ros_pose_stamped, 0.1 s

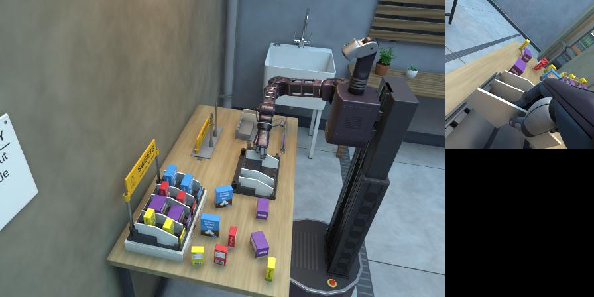R 381 118 107, 0 7 -100, 1 100 7, 0, tips 13 34 104, 19 45 105, 7 44 105, -8 34 48, -17 32 48. Base. Camera 354 1283 965, 14 -80 -58, -98 -20 4
pose: {position: {x: 0.3805, y: 0.1181, z: 0.1070}, orientation: {x: 0.004, y: 0.999, z: 0.035, w: 0.000}}
gripper: {position: 0.0000}
thumb: {thumb_x: 0.0132, thumb_y: 0.0335, thumb_z: 0.1037}
index: {index_x: 0.0194, index_y: 0.0447, index_z: 0.1049}
middle: {middle_x: 0.0075, middle_y: 0.0444, middle_z: 0.1051}
ring: {ring_x: -0.0078, ring_y: 0.0344, ring_z: 0.0480}
little: {little_x: -0.0167, little_y: 0.0316, little_z: 0.0484}
base: {forward: 0.0000, left: 0.0000, turn_left: 0.000}

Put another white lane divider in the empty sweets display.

pose: {position: {x: 0.3825, y: 0.1177, z: 0.1008}, orientation: {x: -0.005, y: 0.999, z: 0.042, w: 0.006}}
thumb: {thumb_x: 0.0158, thumb_y: 0.0549, thumb_z: 0.0931}
index: {index_x: 0.0171, index_y: 0.0355, index_z: 0.0999}
middle: {middle_x: 0.0038, middle_y: 0.0327, middle_z: 0.0988}
ring: {ring_x: -0.0079, ring_y: 0.0345, ring_z: 0.0477}
little: {little_x: -0.0163, little_y: 0.0316, little_z: 0.0487}
